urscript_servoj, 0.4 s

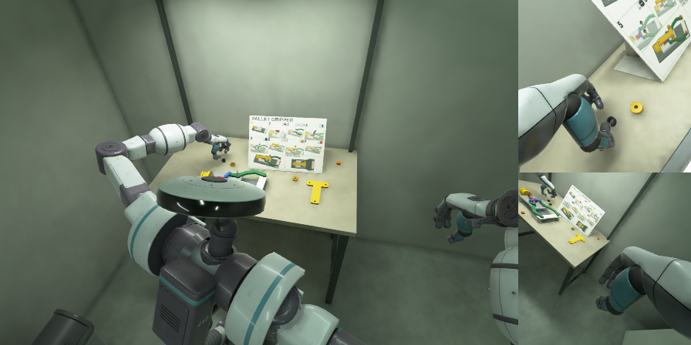R joints 121 93 -60 111 112 -84 -13, 528 -499 385, 0 0 -100, 81 59 0, 28, tips 22 33 153, 34 82 155, 9 82 154. L joints 134 79 -120 90 84 -40 15, 739 612 48, -1 0 -100, -100 1 1, 20, tips 24 -30 133, 25 -87 135, 9 -54 93. Torso joints 421. Base. Camera -159 -375 1075, 58 46 -67, 58 -81 -6
servoj([2.1125, 1.6228, -1.0522, 1.9372, 1.9477, -1.4618, -0.2211]) # right
rq_move(194) # right
set_thumb([0.022, 0.033, 0.153]) # right
set_index([0.034, 0.082, 0.155]) # right
set_middle([0.009, 0.082, 0.154]) # right
servoj([2.3439, 1.3808, -2.0884, 1.5780, 1.4683, -0.6965, 0.2568]) # left
rq_move(211) # left
set_thumb([0.024, -0.030, 0.133]) # left
set_index([0.025, -0.087, 0.135]) # left
set_middle([0.009, -0.054, 0.093]) # left
set_torso([0.421])
set_base([0.000, 0.000, 0.0000])

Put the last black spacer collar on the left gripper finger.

rq_move(193) # right
servoj([2.3329, 1.3731, -2.0910, 1.5691, 1.4525, -0.6816, 0.2679]) # left
set_thumb([0.025, -0.030, 0.133]) # left
set_middle([0.009, -0.054, 0.092]) # left
set_base([0.000, 0.000, -0.0001])
